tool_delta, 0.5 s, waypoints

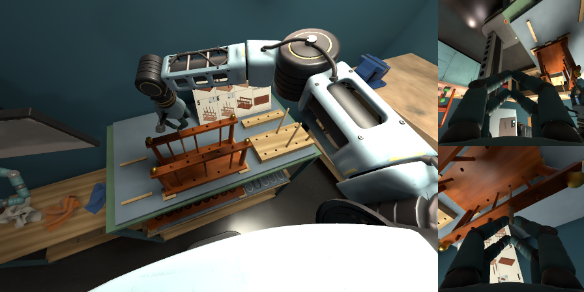R -142 432 383, 2 97 25, -99 -2 17, 4, tips 19 -9 131, 19 11 131, -19 5 131, -19 -7 130. L -447 368 104, 59 79 -14, 23 0 97, 0, tips 19 8 130, 19 -5 130, -19 -7 130, -19 6 130. Base. Head -16 57. Camera 1471, 0 84 55, 100 0 0

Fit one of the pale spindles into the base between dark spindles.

R503501510501500500496t500507497i500488495m500491496r500508496 L500500500t500498499i500504499m500504499r500496499 B500500500
